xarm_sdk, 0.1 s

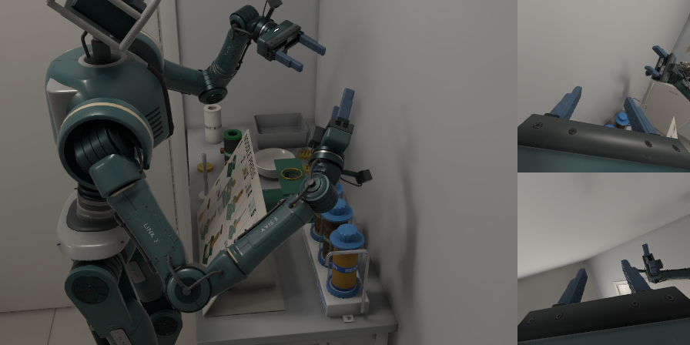R 524 -154 499, 34 79 50, -15 57 -80, 63. L 494 116 495, 70 -67 -24, -72 -67 -18, 77. Base. Camera 267 -1341 1070, 6 85 -52, 100 -8 -1
right.set_servo_cartesian([523.8, -153.8, 499.4, -58.0, 18.5, -11.9])
right.set_gripper_position(483)
left.set_servo_cartesian([494.3, 115.6, 494.7, -143.2, -72.2, -82.2])
left.set_gripper_position(595)
base.move(0.0, 0.0, 0.0)

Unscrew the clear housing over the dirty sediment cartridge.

right.set_servo_cartesian([543.9, -116.0, 506.7, -45.6, 41.0, 2.0])
left.set_servo_cartesian([503.8, 131.9, 474.9, -156.9, -69.9, -66.3])
